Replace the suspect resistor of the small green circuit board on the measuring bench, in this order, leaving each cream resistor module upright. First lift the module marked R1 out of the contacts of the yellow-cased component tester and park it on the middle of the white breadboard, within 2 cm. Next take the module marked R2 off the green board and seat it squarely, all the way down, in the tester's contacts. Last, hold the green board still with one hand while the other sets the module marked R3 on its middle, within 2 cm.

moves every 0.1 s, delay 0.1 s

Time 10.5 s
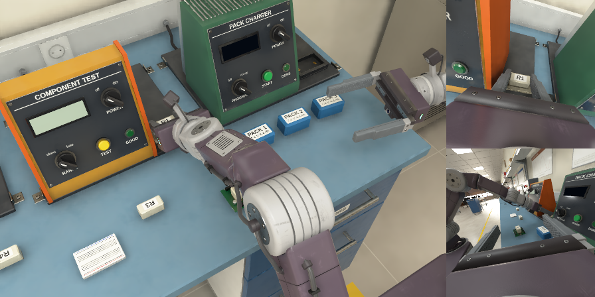C551 R561664399404507472472497596110e626620368 L470692420459558570586500550049e524624321

L501493498501500500490
L503482496502500501500
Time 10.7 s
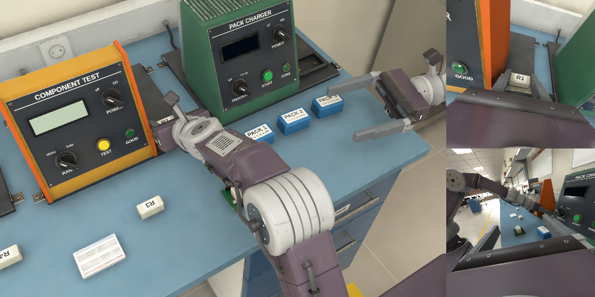C551 R561664399404507472472497596110e626620368 L470691420459558571586500550049e524623320

L509478486
L517485471498500499500
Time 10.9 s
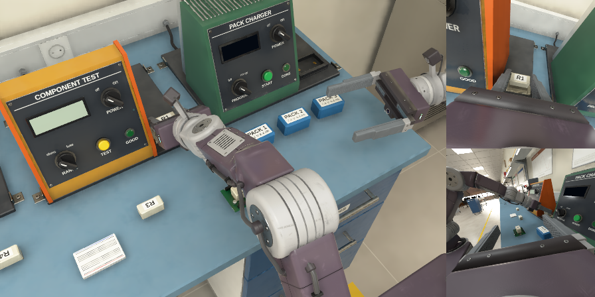C551 R561664399404507472472497596110e626620368 L472686418458556571586500550049e526620317

L523492458497500498500
L526497451496500497500
